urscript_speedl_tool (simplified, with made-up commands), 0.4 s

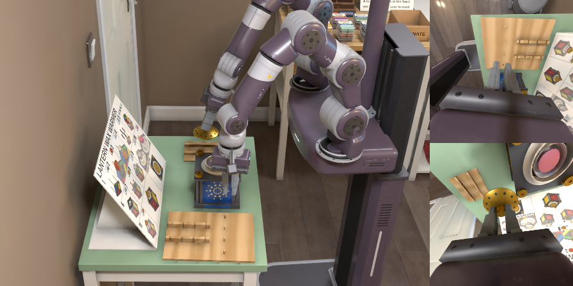R -12 1020 1607, -31 95 4, -12 1 -99, 20. L 56 1029 1296, 0 100 1, -98 0 19, 13. Base. Camera 1213, 1 56 83, 100 -1 0

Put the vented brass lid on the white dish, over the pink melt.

right: speedl(in_tool([0.088, 0.199, -0.033, 0.00, 0.00, 0.00]), a=5)
right: rq_move(226)
left: speedl(in_tool([0.001, 0.000, 0.001, 0.00, 0.00, 0.00]), a=5)
left: rq_move(221)
set_base([0.000, 0.000, 0.000])
